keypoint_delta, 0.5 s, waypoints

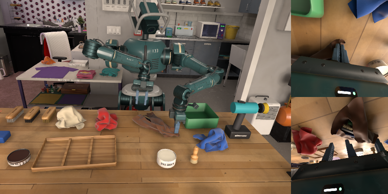R 3 498 983, -7 86 -51, 100 8 -1, 36. L 187 571 840, 0 100 1, 3 1 -100, 3. Base. Camera 604, 2 43 90, 100 -6 0

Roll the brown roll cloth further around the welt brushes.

R481478472513525540521523561 L500500500500500504500500495 B500500500
